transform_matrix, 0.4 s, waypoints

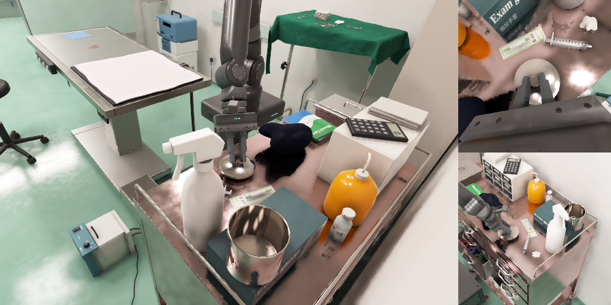R 398 -392 943, 51 -30 -81, -50 -87 0, 20. Camera 766 -811 1403, -54 56 -62, 68 73 7
matrix: 0.703 -0.499 0.506 0.398 -0.403 -0.866 -0.295 -0.392 0.586 0.004 -0.810 0.943; gripper: 0.020

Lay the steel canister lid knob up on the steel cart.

matrix: 0.703 -0.499 0.506 0.398 -0.403 -0.866 -0.295 -0.392 0.586 0.003 -0.810 0.935; gripper: 0.000
